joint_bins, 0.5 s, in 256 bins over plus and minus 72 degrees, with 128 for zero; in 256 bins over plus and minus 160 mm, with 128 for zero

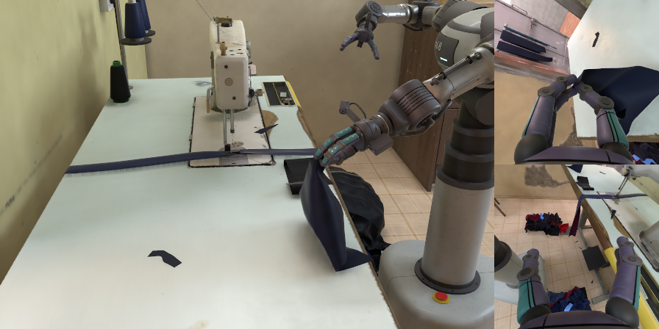R joints 123 101 59 129 -46 -48 17, 269 -194 896, 34 83 -44, 93 -24 26, 83, tips 0 -50 96, 8 49 97, -8 49 97. L joints 114 52 25 47 -9 -2 -14, 512 523 905, 87 34 -35, -16 -49 -86, 0, tips 0 3 97, 8 -5 98, -8 -2 97. Torso joints 198. Camera 668 1215 1232, -5 -90 -43, -100 6 -1

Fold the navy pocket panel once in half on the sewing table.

128 128 128 128 128 128 128 255 128 128 128 128 128 128 128 128 128 127 96 88 131 139 133 140 0 128 128 128 128 128 128 128 128 128 128
